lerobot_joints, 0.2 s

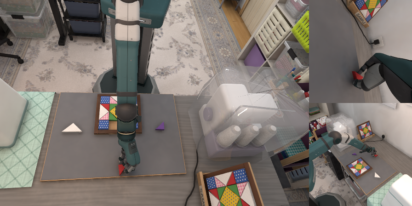R joints -18 72 68 -4 -38, 752 222 27, 32 -28 -91, 67 74 0, 9, tips 15 30 124, 15 64 125, 6 43 73. Torso joints 642. Base. Camera 937 280 782, -56 -1 -83, -23 96 14
{"j1.pos": -18.5, "j2.pos": 71.7, "j3.pos": 68.1, "j4.pos": -3.6, "j5.pos": -37.8, "grip.pos": 9, "thumb_x.pos": 14.8, "thumb_y.pos": 29.9, "thumb_z.pos": 124.2, "index_x.pos": 15.2, "index_y.pos": 64.0, "index_z.pos": 125.2, "middle_x.pos": 6.1, "middle_y.pos": 43.4, "middle_z.pos": 72.6, "t1.pos": 641.5, "forward.pos": 0.0, "left.pos": 0.0, "turn_left.pos": 0.0}

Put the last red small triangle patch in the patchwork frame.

{"j1.pos": -18.3, "j2.pos": 70.8, "j3.pos": 67.5, "j4.pos": -0.8, "j5.pos": -34.6, "grip.pos": 0, "thumb_x.pos": 15.9, "thumb_y.pos": 34.9, "thumb_z.pos": 123.4, "index_x.pos": 16.2, "index_y.pos": 59.6, "index_z.pos": 124.4, "middle_x.pos": 6.1, "middle_y.pos": 43.4, "middle_z.pos": 69.6, "t1.pos": 641.6, "forward.pos": 0.2, "left.pos": 0.0, "turn_left.pos": 0.0}
